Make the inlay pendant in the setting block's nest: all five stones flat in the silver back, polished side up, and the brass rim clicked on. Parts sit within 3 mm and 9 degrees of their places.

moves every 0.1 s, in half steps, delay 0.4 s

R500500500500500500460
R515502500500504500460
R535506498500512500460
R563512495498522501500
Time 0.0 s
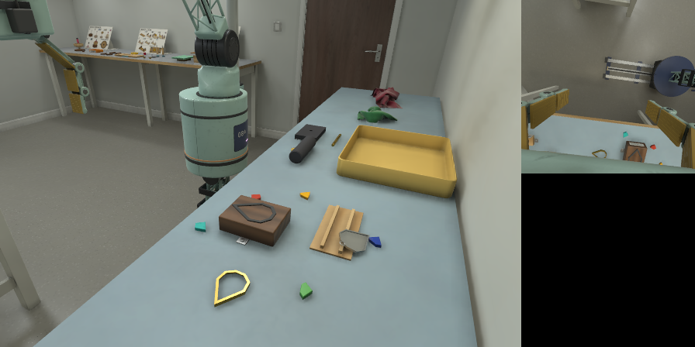C527 R389552400500600500543500590176e423403493

R587516492496528501460
R606518490497534503460
R610518491499536503460
R611520493498536501460
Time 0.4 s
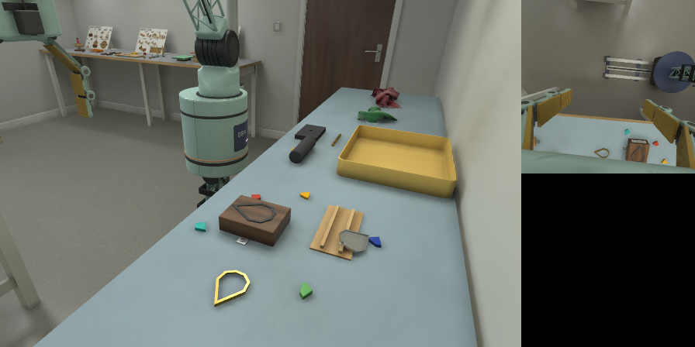C527 R394553399500600500549500587159e424403493

R611520493497536499464
R608520491497534499500
R608522491498536501500
R610524491498536501500
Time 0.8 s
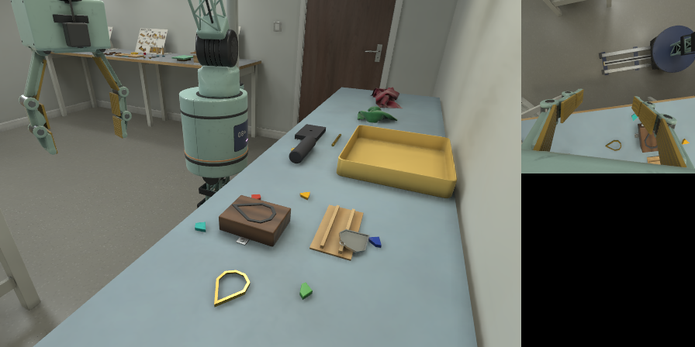C527 R416557398497600498570503572115e436401492

R610522491498536501500
R610524491497536499500
R608524491497536499500
R608526491498536501500
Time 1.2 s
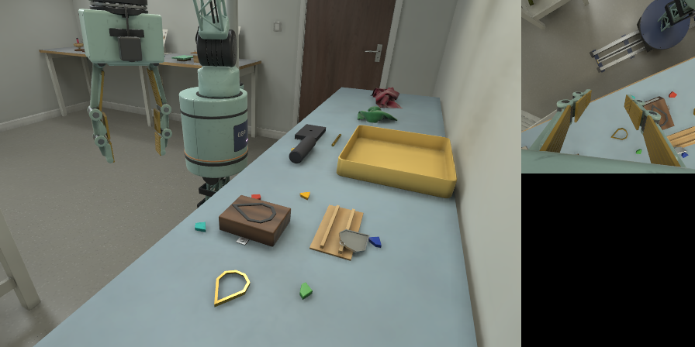C527 R440561396494600498586506550086e449402489

R608524491498534501500
R608524491498534501500
R607526494500536500500
R610528491500536500500
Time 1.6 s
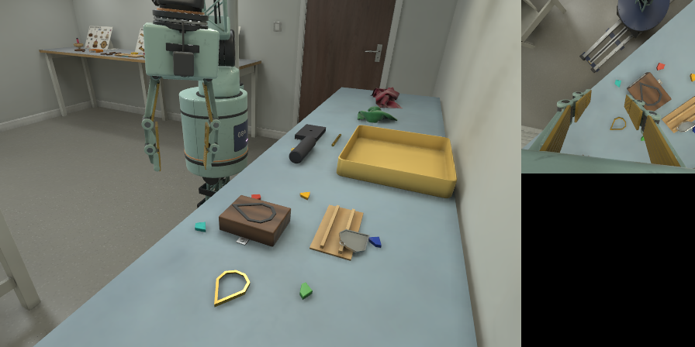C527 R463567394491600498597509524086e462404486

R610528491500536500500
R608528491499536498500
R606532492499534498500
R606532492500534500500
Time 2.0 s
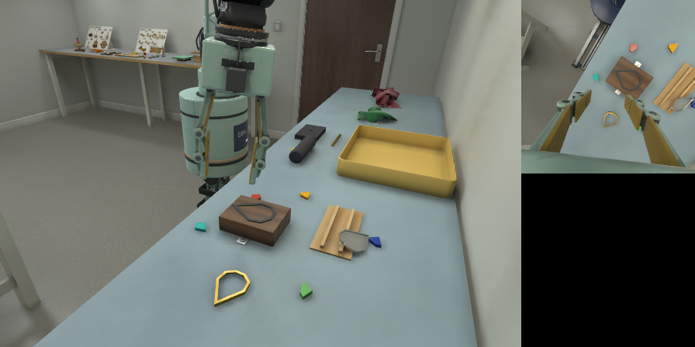C527 R487572393488599500599512497086e476410481

R608534491500534500500
R606534492500534500500
R604536491500536500500
R606542490500534500500
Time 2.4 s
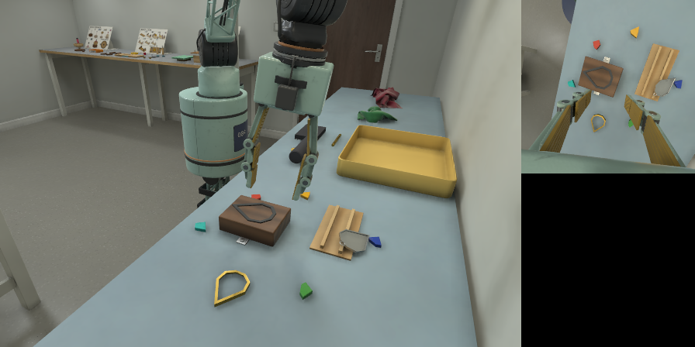C527 R507577392487599503596513474086e491418475

R602546491500532500500
R592548492499530498500
R575550493499526498500
R551544495499516496500
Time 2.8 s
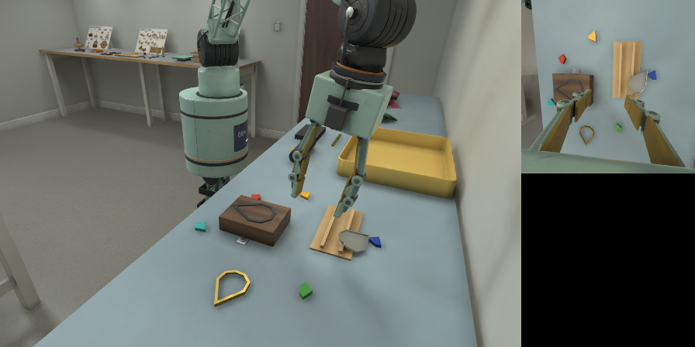C527 R531584390486599508585516449086e506429470

R527534498499508496500
R506520500
hold
R499500498
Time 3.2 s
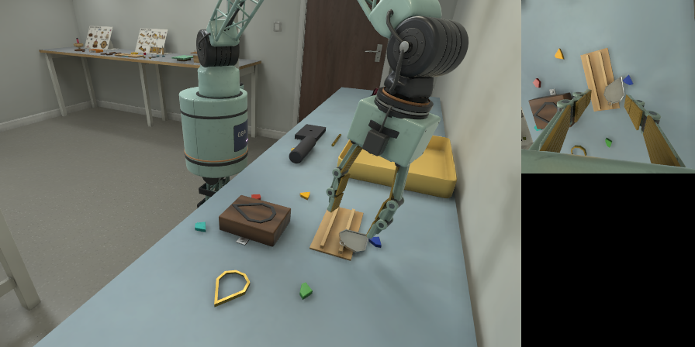C527 R552596389486598512569518430086e518443465

hold
R499500498499500498485
R495506497496504508500
R487518493493508519500
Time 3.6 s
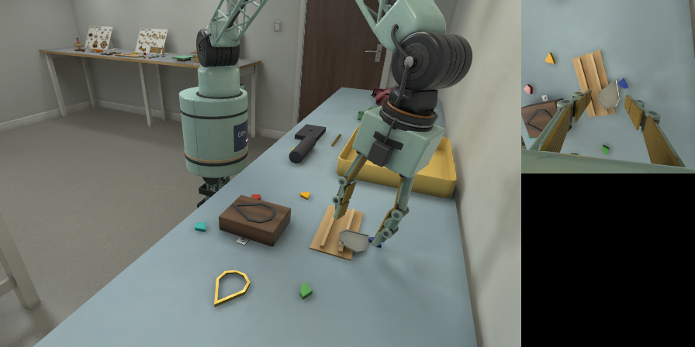C527 R554599389487598512568518429086e520447463

R489528491493510523500
R491532492493506519500
R497528497495502512500
R497522499
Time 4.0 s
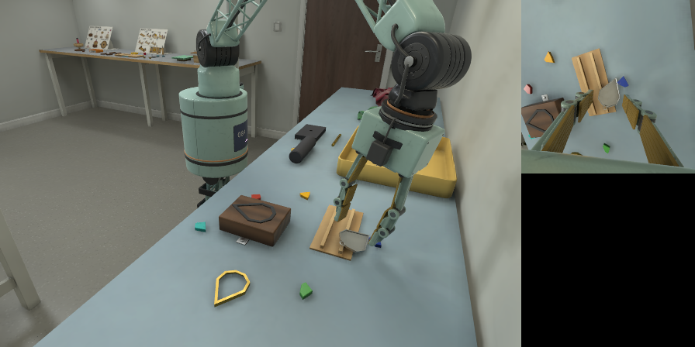C527 R553600388485598511566518427071e521447463

R497512499
R500504500498500501500
hold
hold
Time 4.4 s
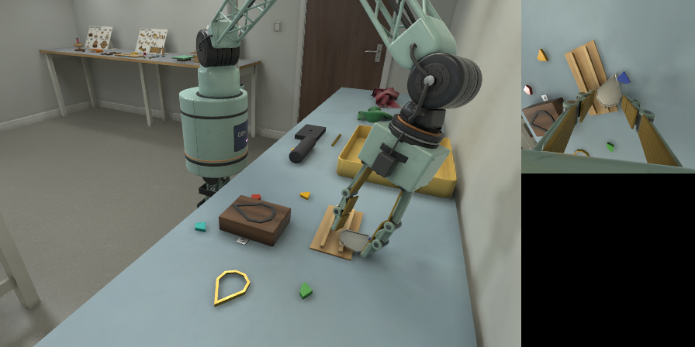C527 R552606387474596508561523424071e526453462

R500504500
hold
hold
R499504503
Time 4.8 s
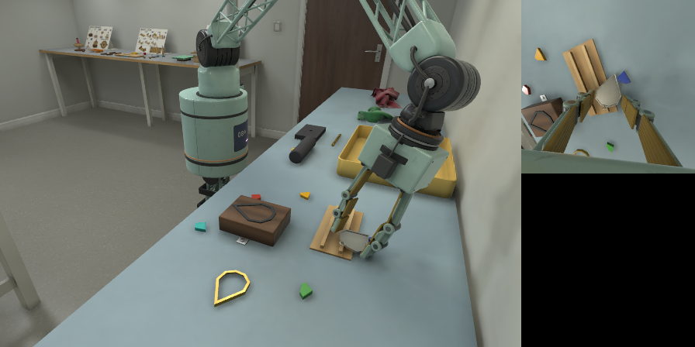C527 R552607387474596507561522424071e527454462

hold
hold
R500504500501500502490
hold
hold
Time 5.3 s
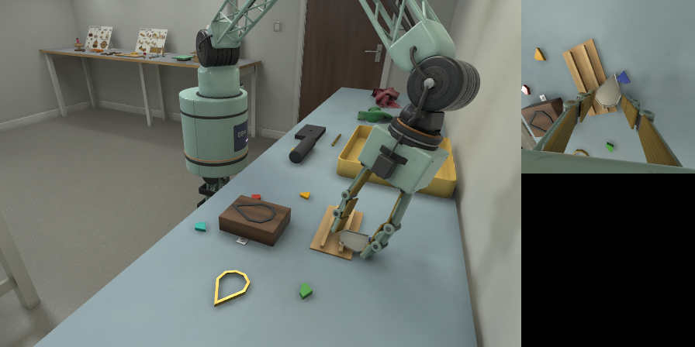C527 R552607387474596507561522424071e527454462

R499504503502500499500
hold
hold
R500504500500500500497
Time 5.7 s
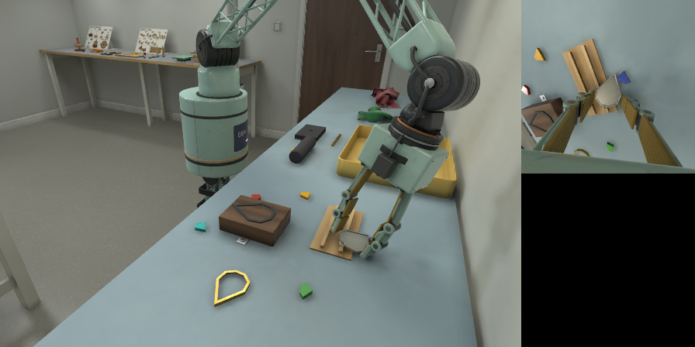C527 R552607387474596507561522424071e527454462

hold
hold
R500494500
R496480501498498501500
